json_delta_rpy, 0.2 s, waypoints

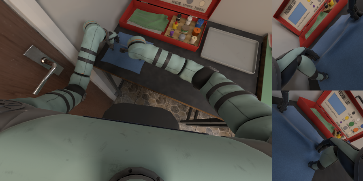R 494 35 16, 0 0 -100, 96 -28 0, 43, tips 13 12 104, 18 68 105, 3 67 105. L 550 211 12, 0 0 -100, -96 29 0, 53, tips 13 -6 105, 18 -70 105, 3 -74 105. Base. Head 8 66. Camera 108 9 548, 29 6 -95, 14 -99 -2

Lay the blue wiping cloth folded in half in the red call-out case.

{"right": {"position": {"x": 3.1, "y": -0.2, "z": 8.4}, "rotation": {"roll": 0.0, "pitch": 0.2, "yaw": 0.0}, "grip": 0.60, "thumb": {"thumb_x": 0.1, "thumb_y": -2.2, "thumb_z": 0.0}, "index": {"index_x": 0.0, "index_y": 2.1, "index_z": 0.4}, "middle": {"middle_x": 0.0, "middle_y": 3.3, "middle_z": 0.2}}, "left": {"position": {"x": -0.5, "y": 0.6, "z": -3.7}, "rotation": {"roll": 0.0, "pitch": 0.3, "yaw": 0.1}, "grip": 0.63, "thumb": {"thumb_x": 0.0, "thumb_y": -1.2, "thumb_z": 0.0}, "index": {"index_x": 0.1, "index_y": -1.0, "index_z": 0.0}, "middle": {"middle_x": 0.1, "middle_y": 2.9, "middle_z": 0.0}}, "base": {"forward": 0.0, "left": 0.1, "turn_left": 0.0}}
